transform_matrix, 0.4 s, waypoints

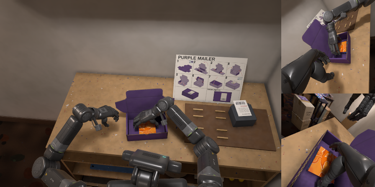R 522 0 43, 0 3 -100, -4 100 3, 96, tips 15 -20 119, 22 113 120, 4 113 122, -12 114 117, -28 111 98. L 479 185 172, 6 -7 -100, -60 80 -9, 37, tips 15 -21 125, 21 -72 125, 4 -73 125, -12 -73 122, -28 -75 109. Base. Camera -202 -14 1241, 63 3 -77, -1 -100 -5
right matrix: -0.999 -0.038 -0.001 0.522 -0.038 0.999 0.028 0.000 0.000 0.028 -1.000 0.043; gripper: 0.096; thumb: 0.015 -0.020 0.119; index: 0.022 0.113 0.120; middle: 0.004 0.113 0.122; ring: -0.012 0.114 0.117; little: -0.028 0.111 0.098
left matrix: -0.799 -0.599 0.056 0.479 -0.602 0.796 -0.069 0.185 -0.003 -0.089 -0.996 0.172; gripper: 0.037; thumb: 0.015 -0.021 0.125; index: 0.021 -0.072 0.125; middle: 0.004 -0.073 0.125; ring: -0.012 -0.073 0.122; little: -0.028 -0.075 0.109
base: 0.000 0.000 0.000

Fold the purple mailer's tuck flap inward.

right matrix: -1.000 -0.029 0.000 0.515 -0.029 0.999 0.034 -0.023 -0.001 0.034 -0.999 0.113; thumb: 0.015 -0.019 0.119; middle: 0.004 0.113 0.121; little: -0.028 0.111 0.097
left matrix: -0.799 -0.599 0.056 0.479 -0.602 0.796 -0.068 0.185 -0.004 -0.088 -0.996 0.172; gripper: 0.036; middle: 0.004 -0.072 0.125; ring: -0.013 -0.073 0.122
